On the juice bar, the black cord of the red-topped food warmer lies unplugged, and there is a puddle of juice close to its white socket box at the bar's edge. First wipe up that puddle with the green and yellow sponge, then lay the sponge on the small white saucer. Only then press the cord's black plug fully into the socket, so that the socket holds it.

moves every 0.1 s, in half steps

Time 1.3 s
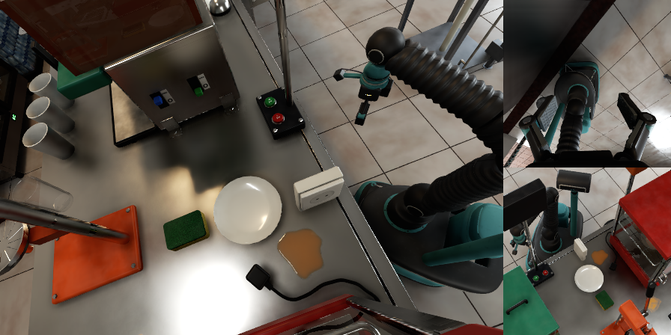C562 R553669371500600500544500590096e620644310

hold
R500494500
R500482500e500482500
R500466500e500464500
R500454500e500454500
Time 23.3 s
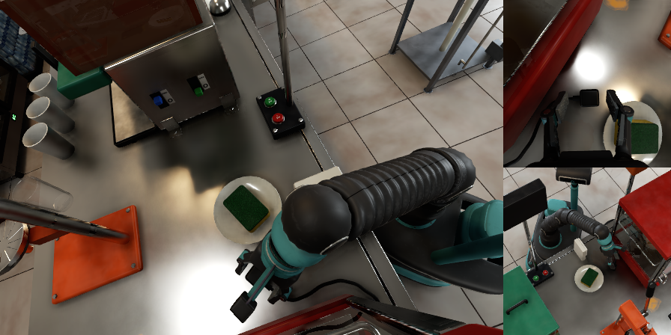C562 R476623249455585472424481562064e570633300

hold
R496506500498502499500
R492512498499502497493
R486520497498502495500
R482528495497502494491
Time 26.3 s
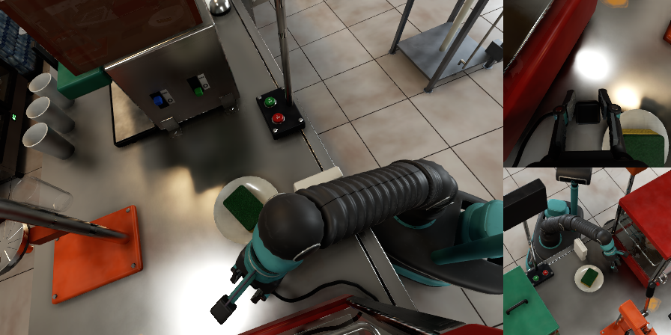C562 R470626248459587472425485564039e561638296

R507498504502502501500
R516496512506504501500
R529492521513508505500
R541492530519510506500
R555488538525514512500
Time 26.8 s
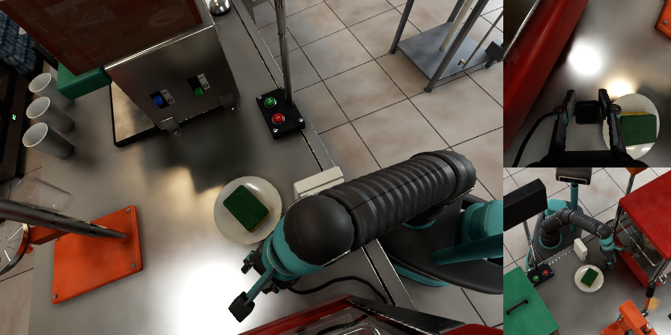C562 R477625253454587484430475567039e570633298

R560488541529516514500
R566486542530516517500
R563488542530514519500
R566488542535514524500
R564490538539514529500
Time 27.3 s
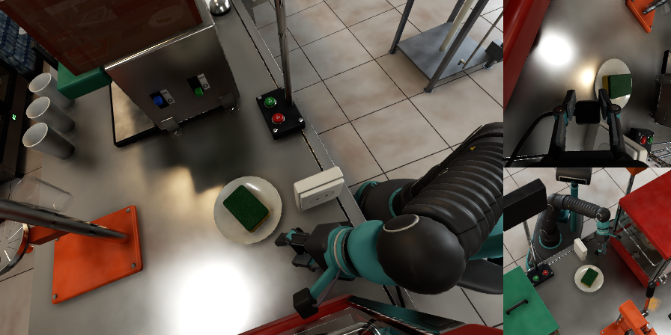C562 R494622264438576516447444563039e593625307

R561492534546514533500
R553494532555516538500
R543496526566518542500
R531496522574518544500
R521496516571516540500
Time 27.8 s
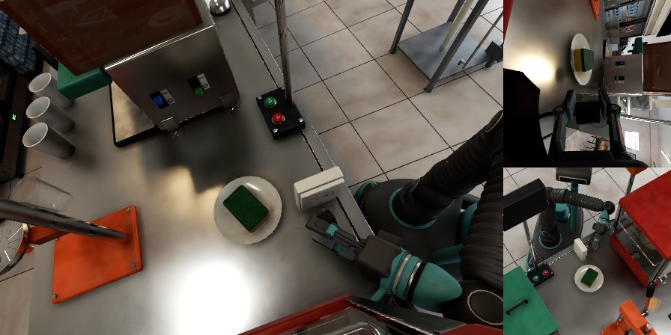C562 R506620271423528557482404524039e606623315

R511496513561516534500
R504498509544512524500
R501500507528508516500
hold
R499500502504502500500
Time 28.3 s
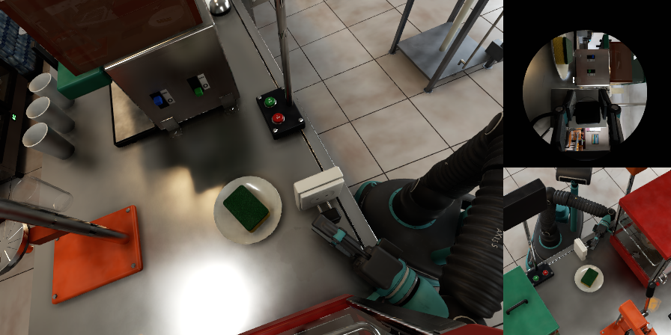C562 R507620273425498566499400496039e605623314

hold
hold
hold
R501498503
R500498504
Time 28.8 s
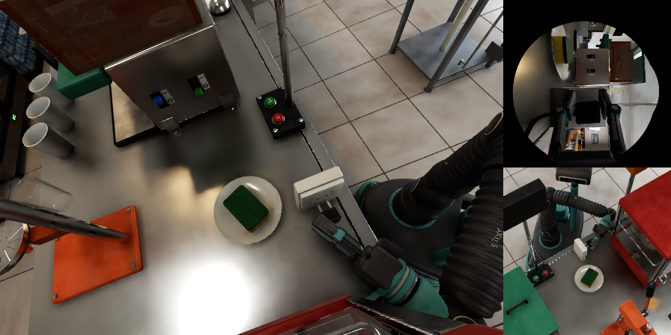C562 R507620273425498567499400496039e605623314

R501498507
R501498510
R500498512
R499498511
R497500510500502500500
